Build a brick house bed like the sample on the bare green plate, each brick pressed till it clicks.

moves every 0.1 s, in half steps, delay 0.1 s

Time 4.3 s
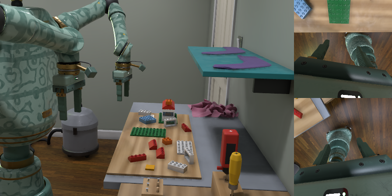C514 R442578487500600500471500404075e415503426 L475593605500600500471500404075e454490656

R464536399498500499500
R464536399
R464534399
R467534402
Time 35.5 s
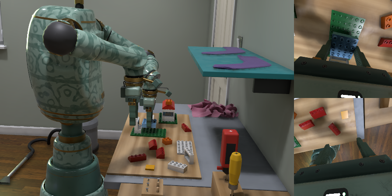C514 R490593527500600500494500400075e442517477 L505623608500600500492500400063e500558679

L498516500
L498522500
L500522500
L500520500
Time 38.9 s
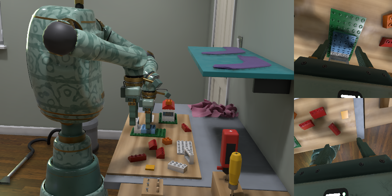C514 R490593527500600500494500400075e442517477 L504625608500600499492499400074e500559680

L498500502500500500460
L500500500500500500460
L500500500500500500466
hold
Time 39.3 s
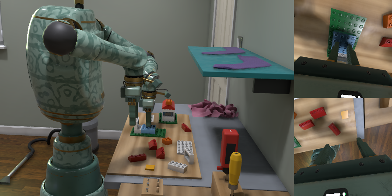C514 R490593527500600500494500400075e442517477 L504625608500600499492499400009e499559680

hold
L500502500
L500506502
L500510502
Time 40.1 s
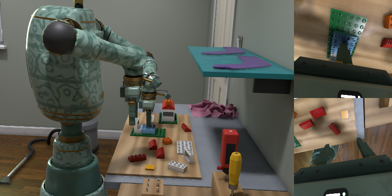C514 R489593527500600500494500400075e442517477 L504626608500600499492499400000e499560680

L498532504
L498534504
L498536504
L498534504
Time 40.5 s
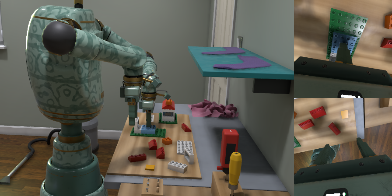C514 R489593527500600500494500400075e442517477 L504627608500600498492498400000e499560680

hold
hold
L498534504496500502500
L498534506492500500500
L498534506498500494500
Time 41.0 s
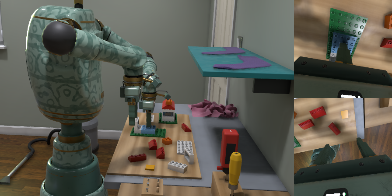C514 R489593527500600500494500400075e442517477 L504627608500600497492497400000e498560681

L498536506508500492500
L498536506514500497500
L498536508512500507500
L498536508503500514500
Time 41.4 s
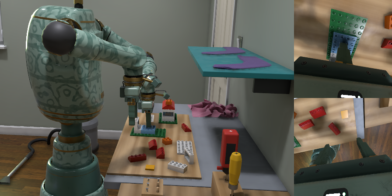C514 R489593527500600500494500400075e442517477 L504627608504600500492500400000e499560680

L498536508495500512500
L496536508490500503500
L496534506492498496500
L496534508500498496500
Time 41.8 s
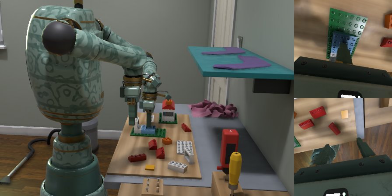C514 R489593527500600500494500400075e442517477 L504627608498600496491496400000e498561682

L496534508508500498500
L498534508508500500500
hold
hold
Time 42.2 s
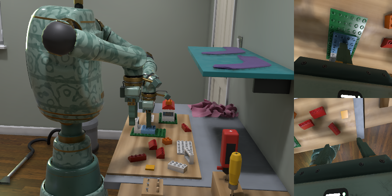C514 R489593527500600500494500400075e442517477 L504627608501600498491498400000e498560681

L498518504
R504502500500502500495 L498502502
R508504500500510500500 L500486506502498500500
R514510497500522500500e510506503 L503470514500498500540
R528520494500540500500e524508507 L512458539500496500540
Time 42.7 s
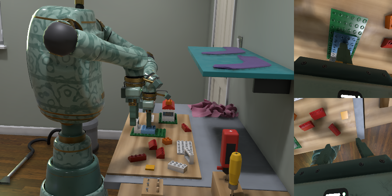C514 R491593527500600500491500400070e442517477 L504626608500600499492499400000e499560681

R540530492500558500500 L522452567500492500540
R548534493502568500500 L531452586500490500540
R548536493502570500500 L534454594502490502538
R548536491500570498500 L532454594502488502500
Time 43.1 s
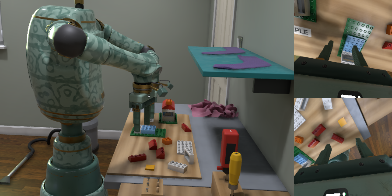C514 R499599525499600500453500412070e449519479 L509616621501600498497498400068e500552694

R549536489500572498500 L532454594500488500500e477466582
R549536489500572498500 L534456596500490500500e471468580
R550536491500572500500 L534458598502488502500e468466572
R550536491502572500500 L534468598502488502500
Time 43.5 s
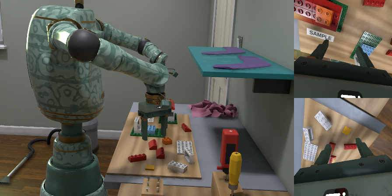C514 R509608523500600500414499450070e458523483 L516606642501600499505499400078e495544712

R549536489502570498500 L536480598500488500500
R547536489500570498500 L534488598500488500500
R548534491500572498500 L532492592502490502500
R548534491500568498500 L524496569502492500500
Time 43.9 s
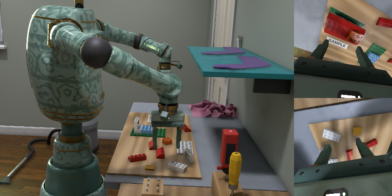C514 R520616521499600500400499502070e465528487 L524601664500600499515499401078e486539726

R543532489500562498500 L514496541
R532524492500548498500 L505498520502498500500
R520514495500530500500
R510506497500514500500
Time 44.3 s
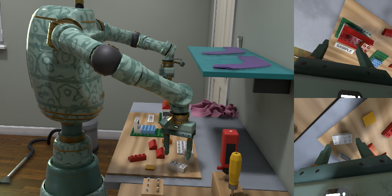C514 R530623519500600500411500546070e471534492 L528600675500600500518500402078e482537731

L500500498500500500500
hold
hold
hold
hold
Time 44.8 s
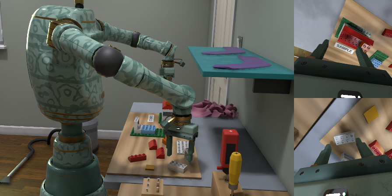C514 R531624519499600500415499552070e472534493 L528600675500600500519500402078e483537731

R494510502
R490524503
R492536502
R496542500
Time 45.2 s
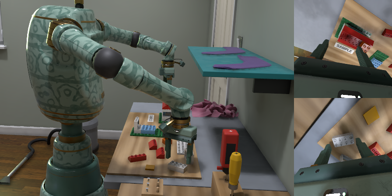C514 R530627520499600500414499552070e472536494 L528600675500600500519500402078e483537731

R498532500
R500516500
R500506500
hold
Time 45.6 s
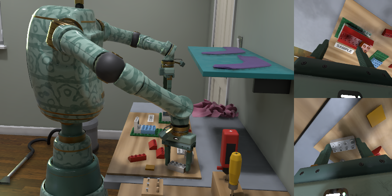C514 R530633520499600500414499552070e473539495 L528600675500600500519500402078e483537731

hold
R500498500500502498460
R500498500500502500460
R498498500500500500460
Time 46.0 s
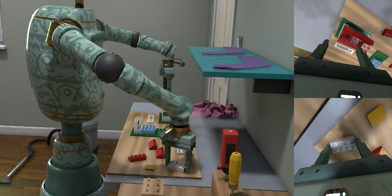C514 R530633520500600500415500552063e473540495 L528600675500600500519500402078e483537731

R498500500500500500490
R500500500500500500490
R500500502500500500490
hold
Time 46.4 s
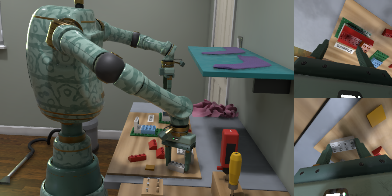C514 R530633520500600500415500552063e473540495 L528600675500600500519500402078e483537731

hold
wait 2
R498486506
R497470516500504500500
R492460541500516500500
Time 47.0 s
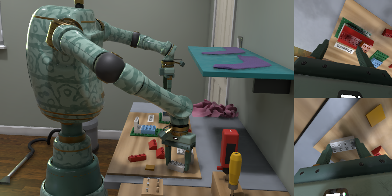C514 R529632520500600500415500552063e473539495 L528600675500600500519500402078e483537731

R488458567500524500500e512478503
R485466585500530500500
R486478595500534502500
R484488599502534502500
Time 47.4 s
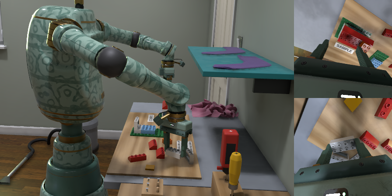C514 R527624533500600499425501566063e475535496 L528600675500600500519500402078e483537731

R484494599502534500500
R484496599500536500500
R484496601500536500500
R484498599502536500500
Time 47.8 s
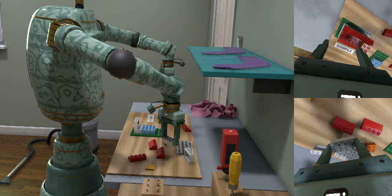C514 R524622552500600500442500581063e482538504 L528600675500600500519500402078e483537731

R484498599502534500500
R484496599502534500500
R484498599500536500500
R484498599500536500500
